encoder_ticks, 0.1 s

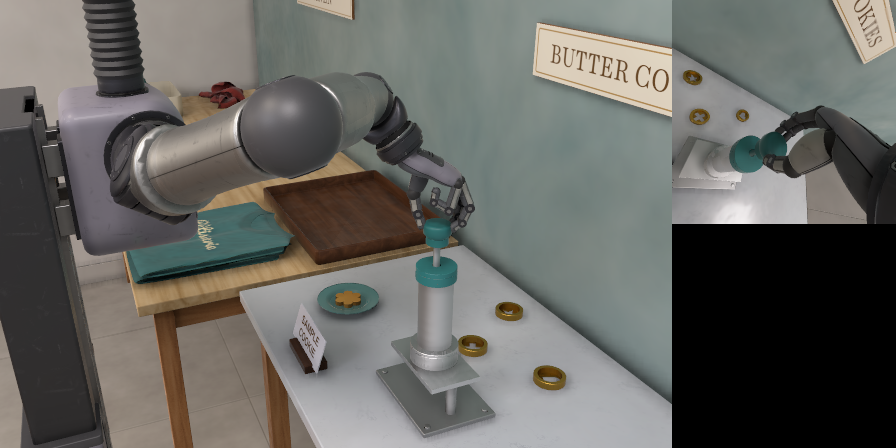R joints 147 63 43 134 73 79 -87, 431 -200 1095, 0 0 -100, 90 -45 0, 29, tips 13 18 104, 20 60 105, 5 61 105, -8 36 47. Torso joints 836. Base. Camera -6 -982 1488, 31 86 -40, 93 -36 -3
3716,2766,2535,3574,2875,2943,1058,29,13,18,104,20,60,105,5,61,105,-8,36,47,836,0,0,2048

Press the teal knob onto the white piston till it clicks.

3704,2765,2525,3579,2855,2934,1072,14,15,43,96,19,49,102,5,49,101,-8,36,47,836,0,0,2048
